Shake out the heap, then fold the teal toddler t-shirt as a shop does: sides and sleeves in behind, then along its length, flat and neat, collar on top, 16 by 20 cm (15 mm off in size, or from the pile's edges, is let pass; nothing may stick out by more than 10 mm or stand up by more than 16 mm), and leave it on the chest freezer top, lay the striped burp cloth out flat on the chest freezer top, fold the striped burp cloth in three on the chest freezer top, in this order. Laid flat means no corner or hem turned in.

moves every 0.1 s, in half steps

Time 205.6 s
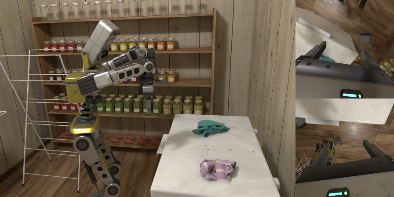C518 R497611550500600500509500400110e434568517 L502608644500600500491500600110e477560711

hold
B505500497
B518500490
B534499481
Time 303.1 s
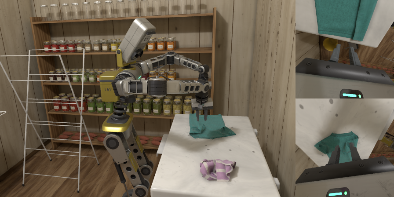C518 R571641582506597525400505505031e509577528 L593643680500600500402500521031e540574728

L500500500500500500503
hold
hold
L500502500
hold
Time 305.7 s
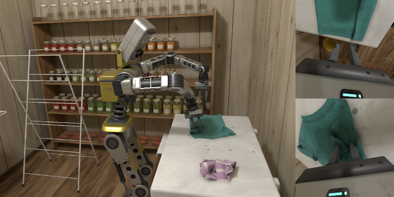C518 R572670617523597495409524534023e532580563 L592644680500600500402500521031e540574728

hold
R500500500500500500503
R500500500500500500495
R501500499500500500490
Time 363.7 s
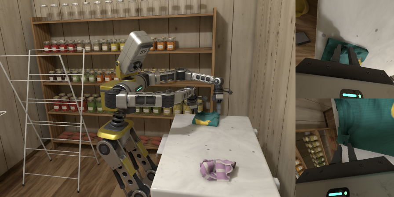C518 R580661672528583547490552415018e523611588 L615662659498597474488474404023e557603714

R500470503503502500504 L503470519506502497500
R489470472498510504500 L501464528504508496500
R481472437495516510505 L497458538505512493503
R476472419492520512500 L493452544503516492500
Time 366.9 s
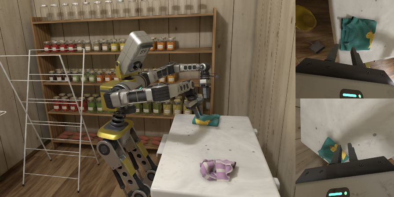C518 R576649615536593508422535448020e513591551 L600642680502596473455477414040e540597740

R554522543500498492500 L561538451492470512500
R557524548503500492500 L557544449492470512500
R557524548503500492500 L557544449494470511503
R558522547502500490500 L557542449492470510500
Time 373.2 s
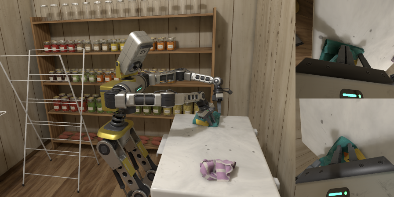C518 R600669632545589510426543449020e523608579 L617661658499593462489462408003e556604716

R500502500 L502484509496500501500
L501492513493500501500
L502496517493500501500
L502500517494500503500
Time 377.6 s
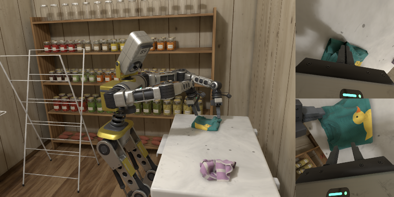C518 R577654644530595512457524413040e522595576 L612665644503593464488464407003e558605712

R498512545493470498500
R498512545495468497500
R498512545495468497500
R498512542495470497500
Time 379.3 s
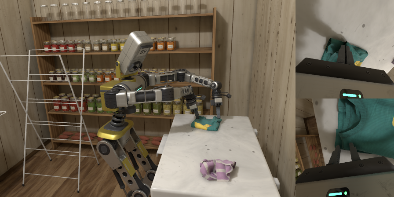C518 R580667660534593516492520402029e522604591 L612665644503593464488464407003e558605712

R503506500500498497493
hold
R500500497500500500493
R500500497
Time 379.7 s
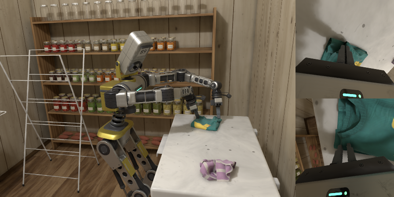C518 R580668660535592516493520402015e522605591 L612665644503593464488464407003e558605712

R499500496500500500493
hold
R500500497500500500495
hold
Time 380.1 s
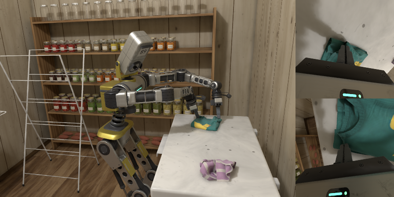C518 R580668659535592516493520402002e523605591 L612665644503593464488464407003e558605712

R499500499
R499500499
hold
hold
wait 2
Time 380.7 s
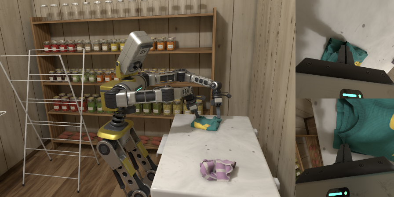C518 R580668659535592516493520402002e523604590 L612665644503593464488464407003e558605712

R496486493503502503500 L497490497504498499500
R492470488505502506500 L496478493507498499500
R492460485505502506500 L495470488507498499500
R492462485505502506500 L498472489507498499500
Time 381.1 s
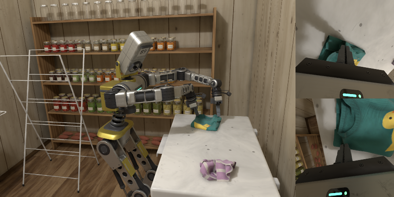C518 R579662656532593518491523403002e523602586 L611660642504595468489469406003e558602711

R492462485505502506500 L496474490507498499500
R491464484505502506500 L496474487507498499500
R490470474501502504500 L493476480506500497500e502476485
R489480464 L492480470506500495500
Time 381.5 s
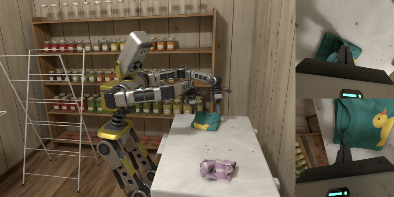C518 R577655652529593520488524404002e522598581 L610655638506596473489473404003e559598708

R488484460497502503500 L491482466506502495500
R487484458496502501500 L491484466506502495500
R488482460496502501500 L491482466506500495500
R488482460496502501500 L489482464507500493500
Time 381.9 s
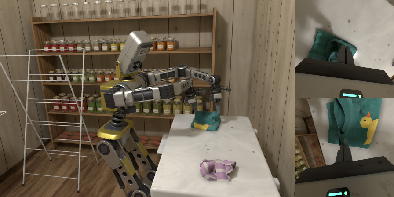C518 R574651643529594518487522403002e521595573 L608651631510597477488478403003e560595702

R487482458494502503500 L491482463506502492500
R488484463 L492484467505502493500
R493490477497502503500 L495490480
L499496493501500499500
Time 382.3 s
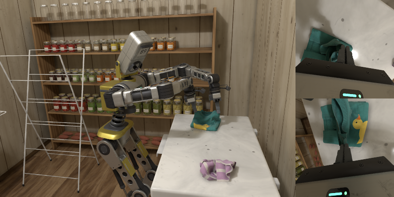C518 R572649637528595515485519403002e520592567 L606649625514597480486482403003e560592697

hold
hold
hold
hold
R493500474499500499500 L493500477504500496500
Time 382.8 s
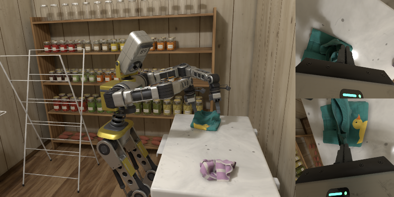C518 R572649637528595514485519403002e520592567 L606649625514597480486482403003e560592697

R487500447499502499500 L488500454507502493500
R485500433499502499500 L486500440510502491500
R485502435499502499500 L488500441510502491500
R485500438496502498500 L487500444510502491500
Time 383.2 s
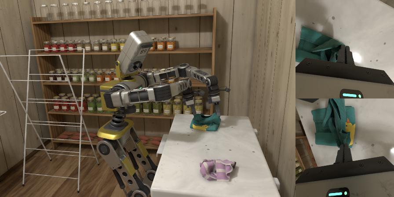C518 R568649623530595513484518403002e516591556 L603649613520597487484490402003e560590686

R484500437496504498500 L486500443510502491500
R484500437 L486500443510502491500
R485502438499502499500 L487500444510502491500
R486508443500502497500 L489508448508502490500
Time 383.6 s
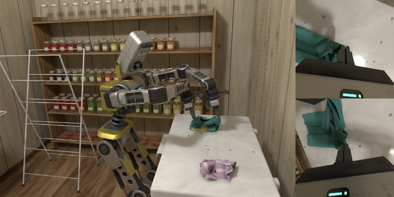C518 R565649610531594511483517403002e510591544 L600649601527596494482499402003e558589672

R487518447500504497500 L490518453505502493500
R490524450500504497500e470508457 L491524454505502493500
R490524453502504496500e468508459 L491524454505502493500
R488522451502502496500e468508461 L490524453503502492500
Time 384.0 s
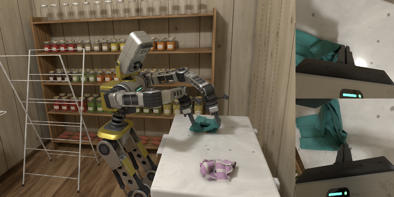C518 R562654599534593511481519404002e503593535 L598654591532595497480503402003e555592661

R488524451502502496500 L490524453502502493500
R490524450502504496500 L491524454505504493500
R489524448502504496500 L491522454505504493500
R488524451500504494500 L488524454500502492500
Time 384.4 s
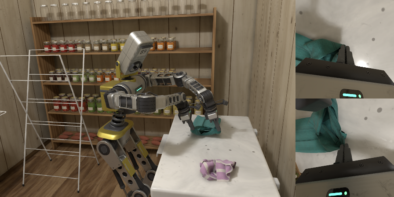C518 R560659588538592512479521404002e496596527 L596659581536593499479507403003e550597650

R488526451500502494500 L491524454498502491500
R490526453499502496500 L492526456495502491500
R491524451499504496500 L491524454495502491500
R490524453 L491524454495502491500
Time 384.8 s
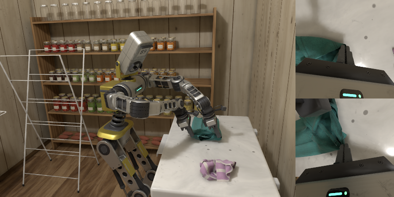C518 R557664578541590511478521405002e488599521 L594664572542591495478505403003e545602641

R490524456500502497500 L491522457495502491500
R495514470500502497500 L494514473
hold
R500500500 L500500500
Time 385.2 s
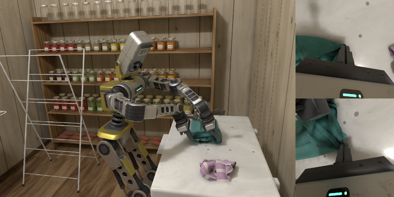C518 R556667573543590510478521405002e483601518 L593666567545589493477504403003e541606636

hold
hold
hold
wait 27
R497502484 L497504484490500501500
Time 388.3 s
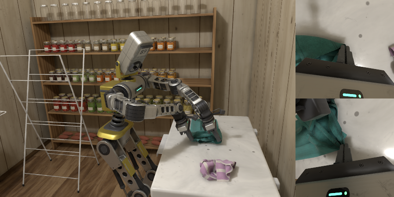C518 R556667573542590510478521405002e483601518 L593667567545589493477504403003e541606636

R490504468500498503500 L492506467482498500500
R487506461501498504500 L491506460476498500500
R487506461501498504500 L491506460474498501500
R488506463 L492506461474498501500
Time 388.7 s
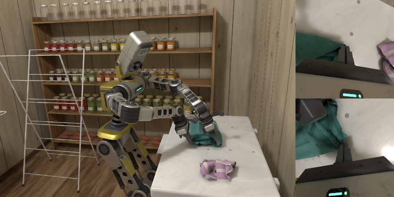C518 R554668565540591511479521405002e477602515 L591668558544587478479486403003e541607637

R488506463500498503500 L491506460476500500500
R487506461500498506500 L489506461476500500500
R488506463500498503510e478494493 L492504464477498502508
R493504477e486494496 L496502477486498502500
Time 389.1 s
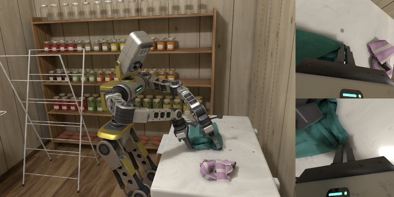C518 R551669557538592512480521404012e471602513 L589669551543583464480470407011e541609637

R498500491500500500510e497498500 L498502489494500500517
R500500497
R500496497 L499498499
R499482493499500501500 L497482494499500501500
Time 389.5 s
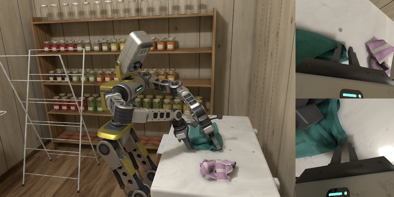C518 R551669556538592512479521404022e470602513 L589669550544582463480469407022e541609637

R498464489496500501500 L496464490494500503500
R496458487496500501500 L496456490493500501500
R498458489496502501503 L496458496496502501503
R505468493497504503500 L498462515506510500500
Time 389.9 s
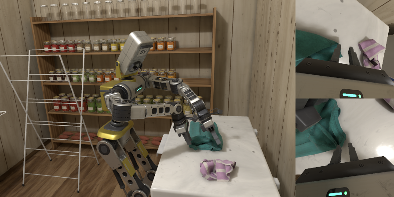C518 R550661554537592509479518404023e469599513 L588661548542581460480465408025e542605638

R510476499501508504503 L502464538516518497500
R513482502503510506500 L504468553523520496500
R511482503503510506500 L503468554523522496503e522456537
R511482503503510506500 L503468554523522496500
